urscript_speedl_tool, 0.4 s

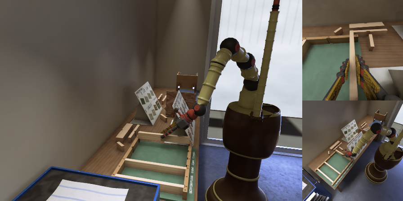R 95 611 1229, -71 69 16, 23 1 97, 18. Base. Camera 1506, 1 30 95, 100 -2 0

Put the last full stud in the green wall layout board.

speedl(in_tool([-0.003, 0.001, 0.012, -0.01, 0.03, -0.01]), a=5)
rq_move(239)
set_base([0.000, 0.000, 0.000])
